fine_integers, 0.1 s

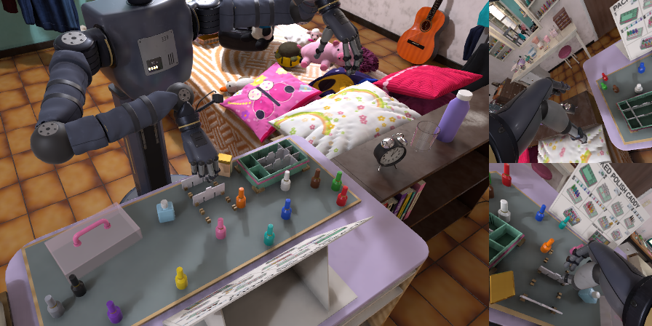R 486 -107 114, 0 0 -100, 99 -17 0, 10, tips 16 34 125, 24 59 125, 7 59 125, -10 40 66, -21 39 59. L 553 302 339, 0 0 -100, -100 0 0, 96, tips 15 12 123, 21 -106 124, 4 -106 125, -13 -107 122, -28 -104 102. Base. Camera 1075 -532 831, -53 51 -68, 67 74 3
48632,-10720,11364,23980,20241,15,981,1550,3444,12480,2404,5928,12536,685,5921,12493,-998,4020,6593,-2109,3950,5906,55262,30166,33857,22209,-22218,-9,9600,1508,1202,12308,2107,-10566,12423,400,-10620,12530,-1251,-10690,12154,-2811,-10437,10222,0,0,0

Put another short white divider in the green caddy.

48690,-10708,10712,23968,20253,14,1044,1552,3426,12483,2424,5985,12535,687,5927,12491,-1006,4026,6543,-2080,3950,5878,55261,30157,33862,22210,-22221,-7,9600,1508,1202,12308,2107,-10566,12423,400,-10619,12530,-1251,-10691,12154,-2811,-10437,10222,19,0,-1
